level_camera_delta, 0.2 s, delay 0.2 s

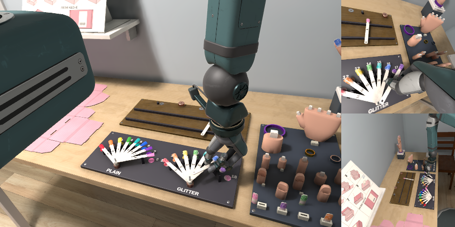R 60 424 374, -51 85 -12, 82 52 25, 0, tips 43 47 119, 20 45 120, 5 40 63. Base. Camera 1273, -5 56 83, 100 9 0

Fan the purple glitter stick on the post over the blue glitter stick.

R497500499500500500500t499501499i500500500m500500500 B500500500
